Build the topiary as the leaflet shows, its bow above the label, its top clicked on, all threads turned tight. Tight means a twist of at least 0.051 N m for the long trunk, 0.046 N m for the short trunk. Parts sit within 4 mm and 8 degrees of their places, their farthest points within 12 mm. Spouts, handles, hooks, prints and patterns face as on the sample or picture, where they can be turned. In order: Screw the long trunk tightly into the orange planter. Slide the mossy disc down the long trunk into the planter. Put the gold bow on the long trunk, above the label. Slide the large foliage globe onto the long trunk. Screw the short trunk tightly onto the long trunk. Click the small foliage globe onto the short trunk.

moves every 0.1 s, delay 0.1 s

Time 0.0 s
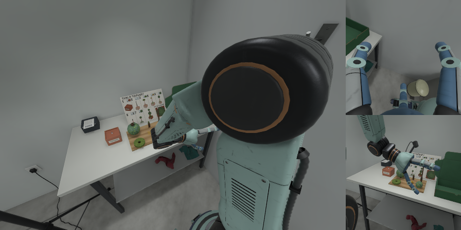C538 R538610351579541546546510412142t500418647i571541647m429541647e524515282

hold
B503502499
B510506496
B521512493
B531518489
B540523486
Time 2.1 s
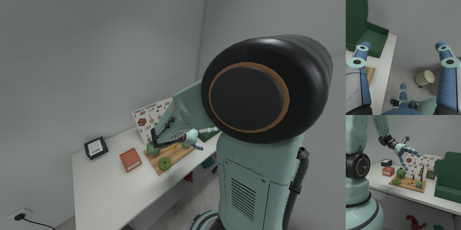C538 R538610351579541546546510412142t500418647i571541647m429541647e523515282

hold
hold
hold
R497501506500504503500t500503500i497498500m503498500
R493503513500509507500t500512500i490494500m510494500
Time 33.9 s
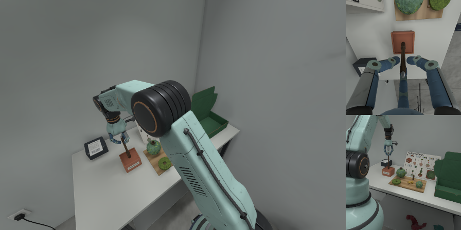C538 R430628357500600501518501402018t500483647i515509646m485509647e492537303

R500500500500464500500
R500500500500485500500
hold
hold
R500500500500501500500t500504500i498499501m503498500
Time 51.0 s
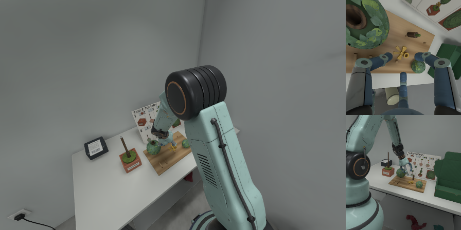C538 R495658377519591536589469533056t500464647i531518647m469518647e510531309

R518516512499530500500
R514513510499524501500
R509508506499517501500
R505505503500510501500
R502503502500505500500
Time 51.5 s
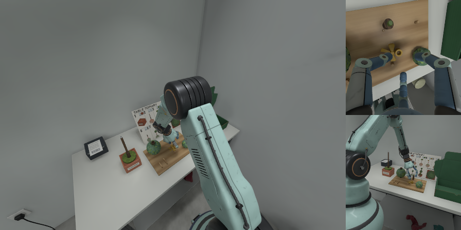C538 R504666382532592520594470486056t500464647i531518647m469518647e508540319

hold
R500500500
hold
Rt500509500m499501500
Rt500504502
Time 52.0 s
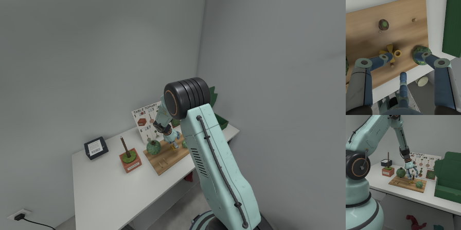C538 R505667382533592519594470481056t500464647i531518647m469518647e508541320

Rt500504502
Rt500505502
Rt500505502
Rt500505501
Rt500507500
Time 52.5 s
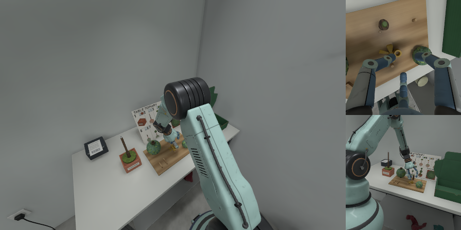C538 R505667382533592519594470481051t500473650i531518647m468519647e508541320

Rt500509499
Rt500509499
Rt500509498
Rt500510497
hold
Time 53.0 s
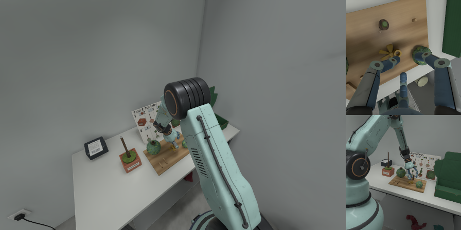C538 R505667382533592519594470481043t500484649i531518647m468519647e508541320

hold
R500509506
R499518512
R499524514
R500524512
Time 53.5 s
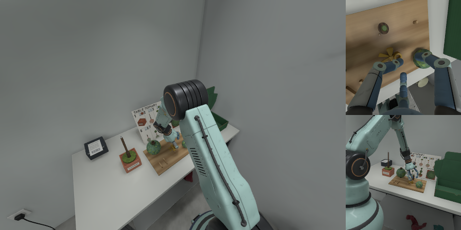C538 R505670385533592519594470481038t500492646i531518647m468519647e507545323

R500520506
R500514501
hold
R501502500
hold
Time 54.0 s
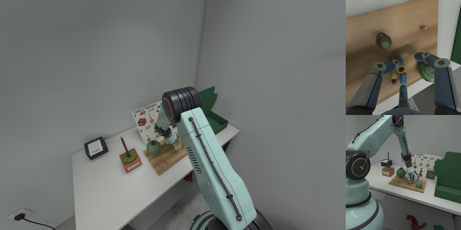C538 R505679387533592519594470481038t500492646i531518647m468519647e505551328

R500500500
Rm505497500
Rm504497501
Rm504497501
Rm505497500
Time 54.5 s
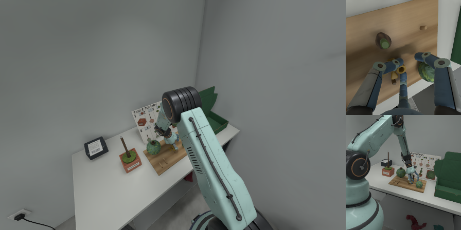C538 R505680388533592519594470481036t500492647i531518647m471517647e505551328

Rm506497499
Rm506497499
Rt500501500m506496499
Rt500502500m506496499
Rt500503500
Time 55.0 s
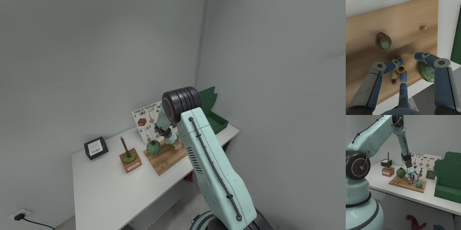C538 R505679388533592519594470481034t500491647i531518647m474515648e505551328

Rt500504499
hold
hold
R500490500
R500478500
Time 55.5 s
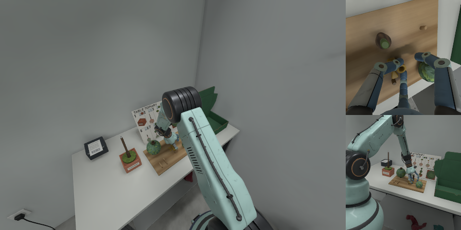C538 R505679387533592519594470482033t500492647i531518647m474516648e505551328

R500466500
R499459499500499500500
R489455494499495500500
R477454489499489500500
R466457485499483500500
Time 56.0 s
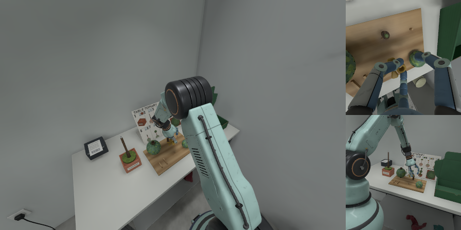C538 R501659386532593520595471487033t500492647i531518647m474516648e508540319

R460460481499480500500
R458461480499478500500
R457460480499478501500
R457460480500478501500
R457461480501478501500
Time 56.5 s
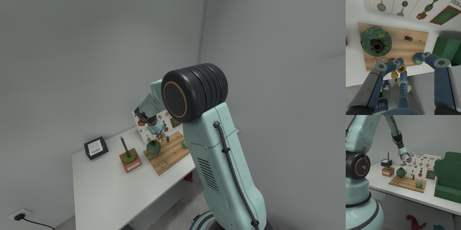C538 R479636376521593530593471524033t500492647i531518647m474516648e509528303

R456463480501478501500
R455465480500477501500
R453469479500477501500
R451473478501477500500
R452479479501478500500
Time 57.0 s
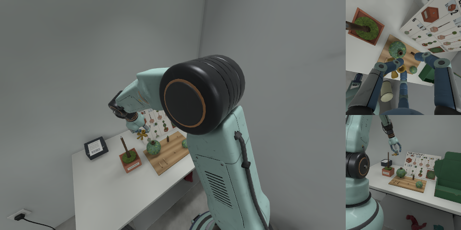C538 R453617366505593537574471561033t500492647i531518647m474516648e510522291

R457486481500481500500
R466493485499485499500
R475497489499489499500
R486499494
hold
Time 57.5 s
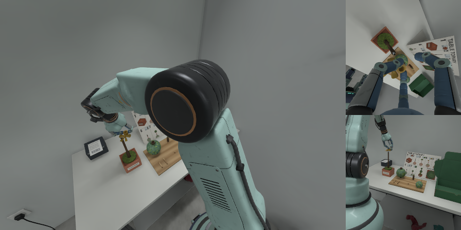C538 R434612357496593537553471580033t500492647i531518647m474516648e505523289

hold
hold
hold
R491502498500495500500
R483504495501491500500
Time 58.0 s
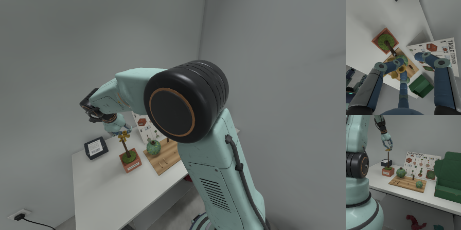C538 R433612357496593537552471580033t500492647i531518647m474516648e504523289

R484510496501493500500
R491514498500496500500
R497517499
R500517500501499501500
R501517499505496503500
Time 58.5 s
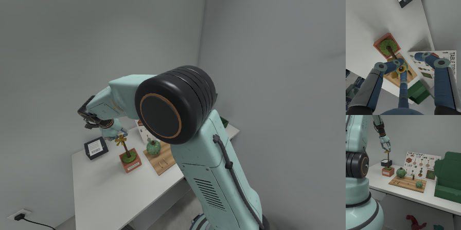C538 R427619356492593537545470584033t500492647i531518647m474516648e500526290

R502517498509491505500
R502517497512488506500
R502518497514486507500
R502516497512487506500
R502514497510490505500
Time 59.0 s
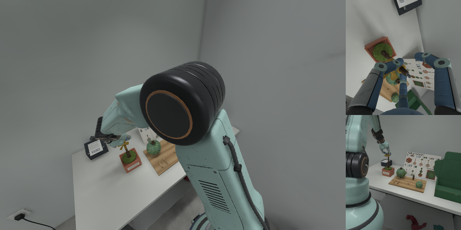C538 R428628355475582551531457585033t500492647i531518647m474515648e503524288

R501516499507493504500
R501520499505495503500
R500527500503497501500
R499533500
R500531500
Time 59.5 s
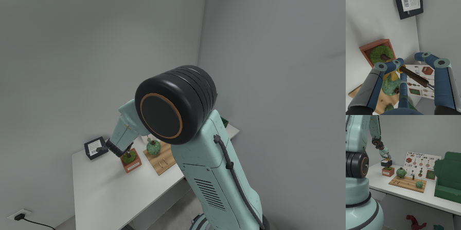C538 R427641355466575556525450583033t500492647i531518647m474515648e498527291

R500524500
R500517501
R500512501
R500506500
hold
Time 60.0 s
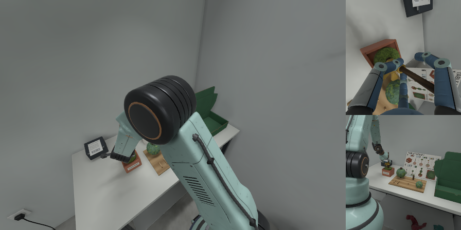C538 R427650355465575556525450583033t500492647i531518647m474515648e494531294

hold
R500500500500497500500
R500500500500494500500
R501500500500491500500
R501500500500490500500
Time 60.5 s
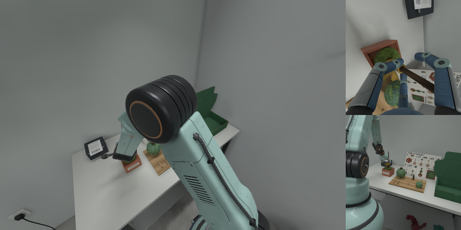C538 R427650354462575554520450584033t500492647i531518647m474515648e494531294

R501500500499492500500
R501500500499495500500
hold
hold
hold
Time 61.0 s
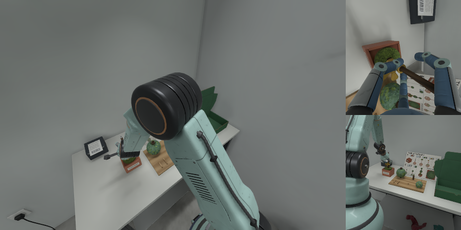C538 R428650354456576549511451586033t500492647i531518647m474515648e496531296

Rt500497500m495503500
Rt500495500
Rm495503500
Rt500496500m496502500
Rt500498500m499501500
Rt500500501
